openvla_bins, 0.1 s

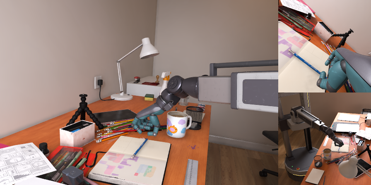R 22 165 776, -5 98 21, -94 -12 33, 7, tips 18 29 104, 18 66 105, 6 37 87, -9 31 78, -19 33 71. Camera 361, 5 -98 -20

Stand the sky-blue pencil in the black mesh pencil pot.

127 136 129 128 128 128 19 128 128 128 128 128 128 128 128 128 128 128 128 128 128 128
